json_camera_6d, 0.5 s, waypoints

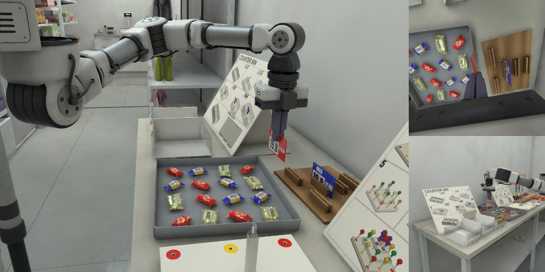R 176 -1 771, 0 94 35, 97 -8 21, 1. Base. Camera 1247, 2 -94 -35
{"arm": {"position": [0.176, -0.001, 0.771], "rotation": [-0.228, -0.339, 0.913, 0.974, -0.077, 0.215], "gripper": 0.001}, "base": [0.000, 0.000, 0.000]}

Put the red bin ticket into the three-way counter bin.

{"arm": {"position": [0.055, -0.066, 0.907], "rotation": [-0.213, -0.340, 0.916, 0.977, -0.061, 0.205], "gripper": 0.000}, "base": [0.000, 0.000, 0.000]}
